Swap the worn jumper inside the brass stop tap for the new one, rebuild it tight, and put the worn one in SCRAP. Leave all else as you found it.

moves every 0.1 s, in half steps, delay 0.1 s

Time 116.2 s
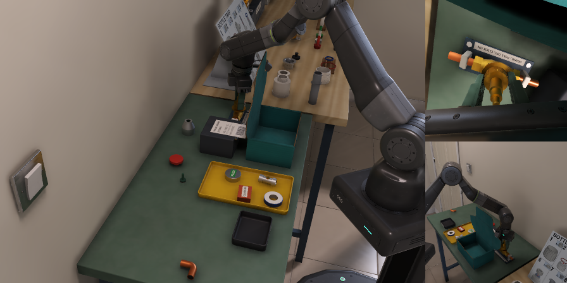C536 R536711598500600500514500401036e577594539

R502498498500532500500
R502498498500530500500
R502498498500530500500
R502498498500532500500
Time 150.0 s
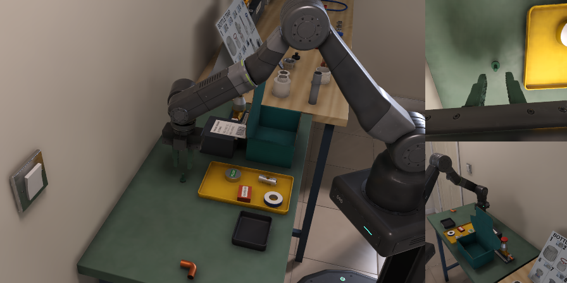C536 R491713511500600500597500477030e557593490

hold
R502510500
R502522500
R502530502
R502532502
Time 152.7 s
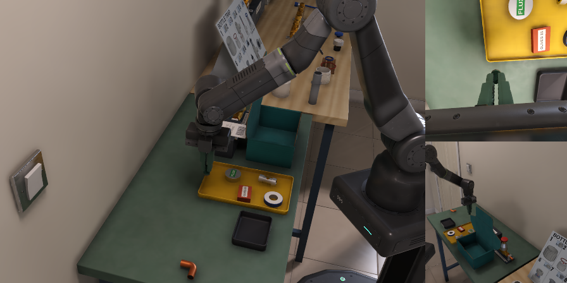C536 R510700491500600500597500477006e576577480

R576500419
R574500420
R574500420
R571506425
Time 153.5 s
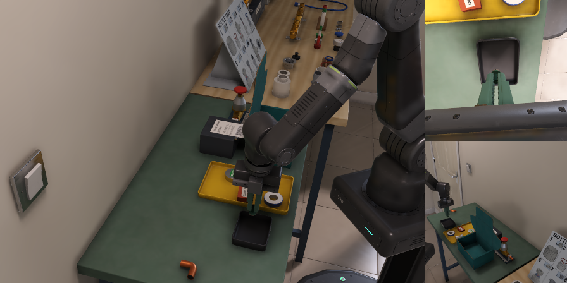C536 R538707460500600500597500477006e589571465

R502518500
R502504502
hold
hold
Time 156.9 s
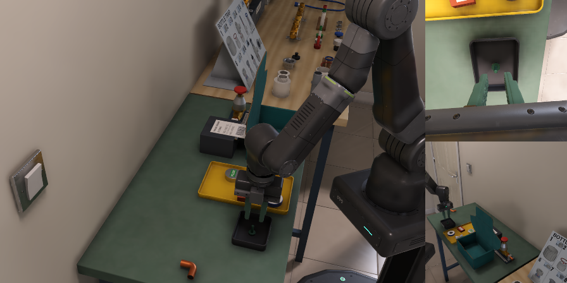C536 R539710460499600500597501477026e586573463

R546424512
R551440515
R541458511
R526474506
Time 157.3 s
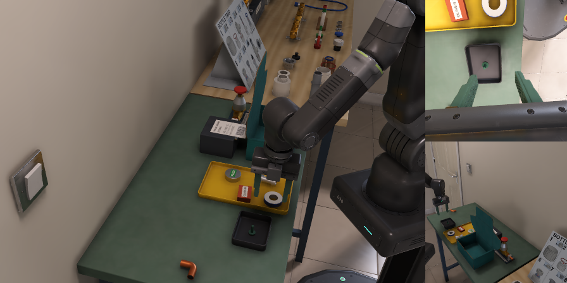C536 R549695462499600500597501477060e604564470

hold
R502498502
R500500500
hold
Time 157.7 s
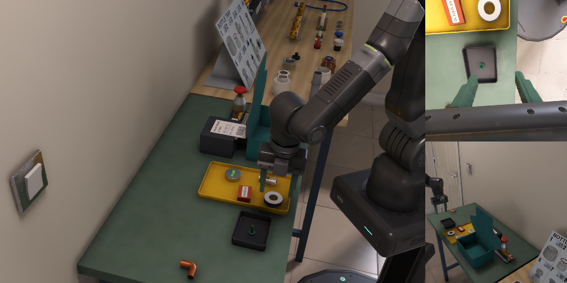C536 R551693463500600500597500477060e609562472

hold
hold
hold
hold
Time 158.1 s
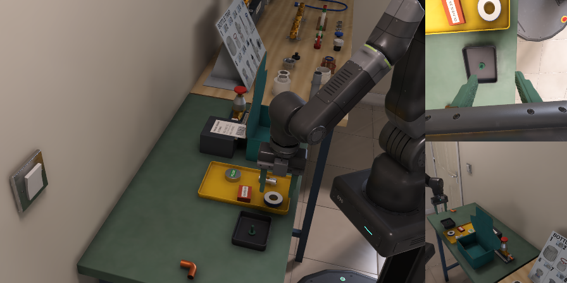C536 R551693463500600500597500477060e609562472

hold
hold
hold
hold
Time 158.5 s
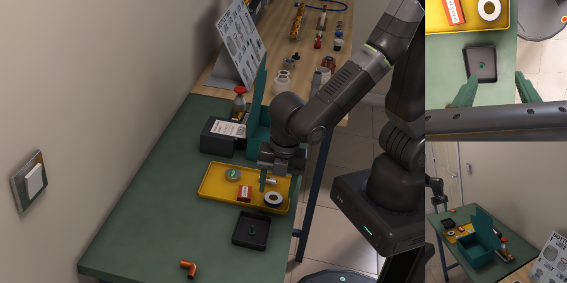C536 R551693463500600500597500477060e609562472

done
